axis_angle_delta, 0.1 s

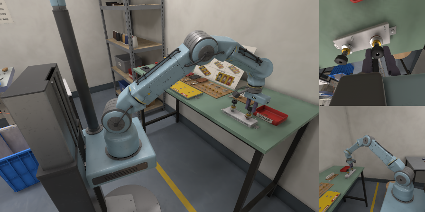R 674 -89 934, 0 0 -100, 13 -99 0, 24. Base. Camera 24 -607 1386, 29 81 -52, 93 -36 -3

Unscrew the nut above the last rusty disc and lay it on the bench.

position: -0.6 -0.2 0.0; rotation: 0.00 0.00 1.00 26.5; gripper: 1.4
base: 0.0 0.0 0.0
